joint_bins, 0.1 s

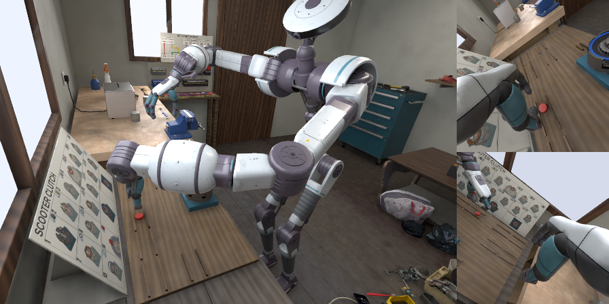R joints 127 81 -104 131 -118 66 -123, 594 -342 286, 1 1 -100, 100 0 1, 80, tips 21 8 153, 30 108 155, 6 108 154. L joints 91 21 -73 64 98 -71 -61, 815 -12 85, 0 5 -100, 10 99 5, 22, tips 24 -28 133, 25 -87 135, 8 -54 91. Torso joints 485. Base. Camera 953 734 647, -51 -74 -44, -84 53 8

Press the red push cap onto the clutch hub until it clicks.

128 128 128 128 128 128 128 172 128 128 128 128 128 128 128 128 128 127 127 128 127 127 129 127 49 128 128 128 128 128 128 128 128 128 128 128 128 128
